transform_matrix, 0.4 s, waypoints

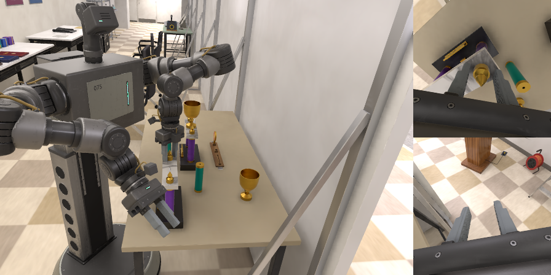R 616 -286 269, 82 -4 -57, 11 -97 22, 40. L 349 73 207, 1 0 -100, 18 98 0, 41. Base. Camera 930 -713 786, -42 79 -45, 86 50 7
right matrix: 0.561 0.107 0.821 0.616 0.241 -0.970 -0.038 -0.286 0.792 0.219 -0.570 0.269; gripper: 0.040
left matrix: -0.983 0.182 0.006 0.349 0.182 0.983 -0.001 0.073 -0.006 0.000 -1.000 0.207; gripper: 0.041
base: 0.000 0.000 0.000

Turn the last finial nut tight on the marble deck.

right matrix: 0.567 0.110 0.816 0.616 0.240 -0.970 -0.036 -0.287 0.788 0.216 -0.576 0.268
left matrix: -0.768 -0.640 0.009 0.349 -0.640 0.768 -0.002 0.072 -0.006 -0.007 -1.000 0.207
base: 0.000 0.000 -0.001
